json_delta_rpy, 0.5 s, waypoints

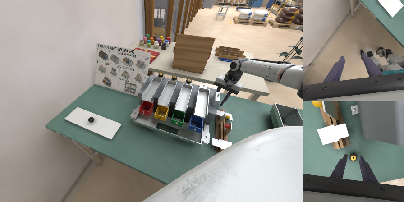R 402 -647 817, 0 0 -100, 95 31 0, 42. L 320 335 1091, 0 0 -100, 1 -100 0, 61. Base. Head -27 46. Camera 141 -37 1360, 61 -32 -72, -46 -89 0

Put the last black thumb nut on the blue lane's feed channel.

{"right": {"position": {"x": 0.1, "y": -0.3, "z": -15.8}, "rotation": {"roll": 0.1, "pitch": -0.1, "yaw": 0.0}}, "left": {"position": {"x": 0.1, "y": -0.1, "z": 0.0}}}
